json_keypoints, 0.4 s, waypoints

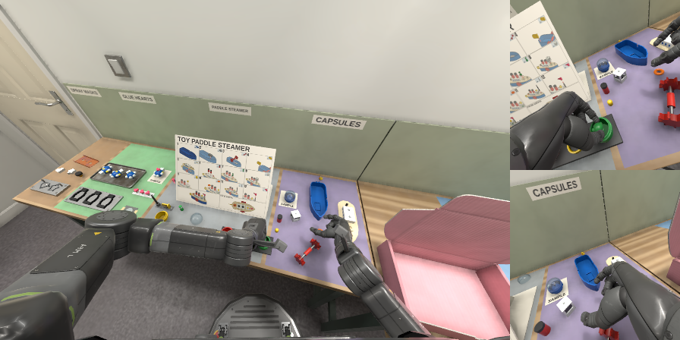R 365 -242 92, 60 44 -66, 60 -80 1, 40, tips 15 9 125, 15 84 126, 6 44 74, -10 40 66, -21 39 59. L 328 -36 50, -3 -22 -97, -99 15 -1, 7, tips 15 -30 125, 16 -60 126, 6 -44 68, -10 -41 61, -21 -40 55. Base. Head -1 46. Camera 71 -2 677, 70 -1 -72, -1 -100 0
{"right": {"points": [292.8, -295.0, 171.5, 347.1, -217.7, 91.6, 383.3, -265.9, 92.3], "thumb": [14.7, 8.6, 124.6], "index": [15.5, 84.3, 125.8], "middle": [6.3, 43.5, 73.9], "ring": [-9.8, 40.1, 66.1], "little": [-20.9, 39.5, 59.5]}, "left": {"points": [331.7, -9.4, 166.6, 315.1, -34.3, 49.6, 341.8, -38.3, 49.8], "thumb": [14.9, -30.2, 124.7], "index": [15.7, -60.5, 126.0], "middle": [6.4, -44.0, 68.5], "ring": [-9.5, -41.0, 61.1], "little": [-21.0, -39.6, 55.2]}, "base": [0.0, 0.0, 0.000], "head": [-0.011, 0.801]}

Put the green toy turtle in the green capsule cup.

{"right": {"points": [292.7, -294.1, 171.7, 347.1, -217.0, 91.7, 383.1, -265.0, 92.4], "thumb": [15.6, 8.6, 124.6], "index": [15.5, 85.1, 125.8], "middle": [6.3, 43.7, 73.6], "ring": [-9.9, 40.2, 65.3], "little": [-20.6, 39.5, 59.6]}, "left": {"points": [332.2, -9.2, 165.8, 313.4, -33.5, 48.8, 345.0, -37.9, 48.9], "thumb": [14.9, -27.6, 124.4], "index": [15.3, -64.8, 126.0], "middle": [6.4, -43.9, 69.4], "ring": [-9.7, -41.0, 61.4], "little": [-21.5, -39.5, 55.9]}}
